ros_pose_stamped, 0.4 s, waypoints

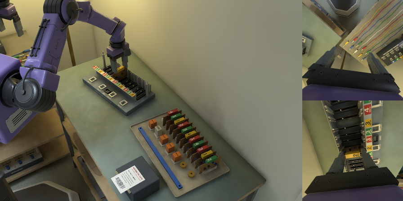R 574 -255 113, 0 -2 -100, -93 38 0, 52. L 443 217 266, 0 0 -100, 0 100 0, 94. Base. Camera -434 -858 1018, 66 29 -69, 40 -91 0
right_pose: {position: {x: 0.5744, y: -0.2549, z: 0.1132}, orientation: {x: 0.559, y: -0.829, z: 0.006, w: 0.006}}
right_gripper: {position: 0.0517}
left_pose: {position: {x: 0.4434, y: 0.2169, z: 0.2660}, orientation: {x: -0.001, y: 1.000, z: 0.000, w: 0.000}}
left_gripper: {position: 0.0940}
base: {forward: 0.0000, left: 0.0000, turn_left: 0.000}

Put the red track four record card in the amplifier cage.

right_pose: {position: {x: 0.5550, y: -0.2980, z: 0.1497}, orientation: {x: 0.559, y: -0.829, z: 0.003, w: 0.006}}
left_pose: {position: {x: 0.4435, y: 0.2169, z: 0.2660}, orientation: {x: -0.001, y: 1.000, z: 0.000, w: 0.000}}
base: {forward: 0.0004, left: 0.0000, turn_left: 0.000}
